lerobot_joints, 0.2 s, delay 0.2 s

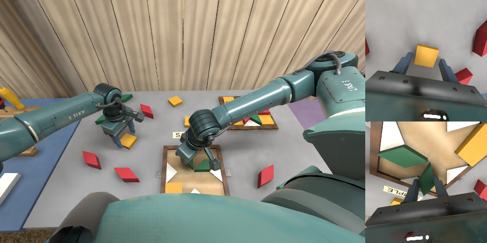R joints 78 55 -109 131 -126 68 65, 341 -178 47, 19 7 -98, -34 94 0, 37. L joints 77 3 -98 58 -97 76 -85, 531 -2 35, 0 1 -100, -63 77 0, 69. Torso joints 436. Base. Head -26 48. Camera 100 -35 542, 60 -30 -74, -44 -90 0
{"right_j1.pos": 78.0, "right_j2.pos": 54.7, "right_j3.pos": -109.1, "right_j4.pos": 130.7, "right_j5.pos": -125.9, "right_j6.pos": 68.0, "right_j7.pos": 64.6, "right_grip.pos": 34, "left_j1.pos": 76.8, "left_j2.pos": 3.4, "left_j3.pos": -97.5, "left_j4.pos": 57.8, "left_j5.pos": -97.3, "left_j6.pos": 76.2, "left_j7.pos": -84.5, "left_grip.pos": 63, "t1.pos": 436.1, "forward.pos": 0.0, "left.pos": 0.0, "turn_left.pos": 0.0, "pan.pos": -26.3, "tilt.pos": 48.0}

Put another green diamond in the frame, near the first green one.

{"right_j1.pos": 77.6, "right_j2.pos": 53.9, "right_j3.pos": -110.9, "right_j4.pos": 129.7, "right_j5.pos": -128.1, "right_j6.pos": 66.8, "right_j7.pos": 65.6, "right_grip.pos": 1, "left_j1.pos": 76.0, "left_j2.pos": 3.0, "left_j3.pos": -97.9, "left_j4.pos": 56.9, "left_j5.pos": -97.7, "left_j6.pos": 75.4, "left_j7.pos": -84.9, "left_grip.pos": 63, "t1.pos": 436.4, "forward.pos": -0.1, "left.pos": 0.1, "turn_left.pos": 0.0, "pan.pos": -26.3, "tilt.pos": 48.0}
